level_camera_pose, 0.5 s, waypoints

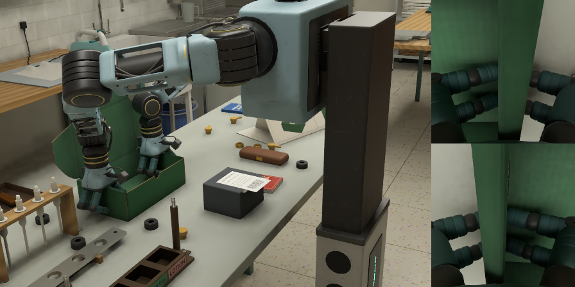R -186 658 1449, 8 100 2, -50 5 -86, 3, tips 19 -11 106, 19 9 106, -19 8 105, -19 -12 105. L -307 661 1242, 3 100 -5, -51 -3 -86, 3, tips 19 10 107, 19 -9 108, -19 -10 108, -19 9 108. Base. Camera 662, -1 36 93, 100 4 0
R454664612508600502450505414003t500500500i500500500m500500500r500500500 L423665561503600495449497414003t500500500i500500500m500500500r500500500 B500500500

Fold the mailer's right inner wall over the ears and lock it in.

R453664612508600499449503414005t500498501i500502500m500502500r500498500 L423667560506600493449497414000t500490492i500515487m500514487r500485487
